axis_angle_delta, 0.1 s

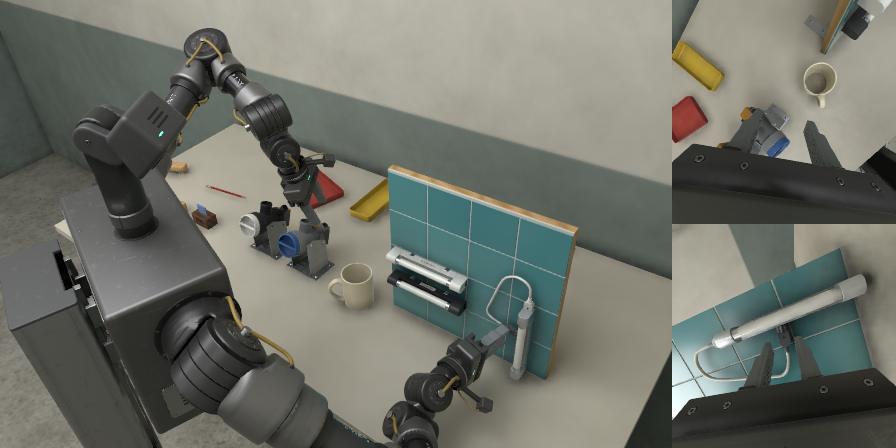R 635 -231 119, 99 12 0, -2 16 -99, 30. L 473 232 253, 33 -2 -94, -68 -70 -22, 59. Base. Camera -7 -815 1081, 36 71 -61, 86 -51 -9

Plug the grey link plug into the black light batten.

right position: 1.6 0.1 -0.1; rotation: 0.19 -0.24 0.95 1.2
left position: 0.0 0.0 0.0
base: 0.0 0.0 0.0
